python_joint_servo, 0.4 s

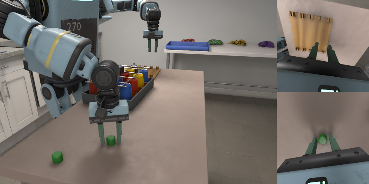R joints 93 48 -116 72 -84 61 -102, 506 -400 17, 0 0 -100, -82 -58 0, 39. L joints 119 74 -123 125 -92 77 -35, 334 354 156, 0 -1 -100, 100 10 0, 30. Torso joints 516. Base. Camera 817 -834 386, -41 83 -37, 90 44 -1
right.servo_j([1.620, 0.832, -2.029, 1.259, -1.459, 1.056, -1.777])
right.gripper.move(0.039)
left.servo_j([2.078, 1.291, -2.140, 2.188, -1.605, 1.339, -0.603])
left.gripper.move(0.030)
torso.move(0.516)
base.move(0.000, 0.000, 0.000)

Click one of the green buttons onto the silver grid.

right.servo_j([1.623, 0.833, -2.029, 1.262, -1.459, 1.059, -1.776])
right.gripper.move(0.000)
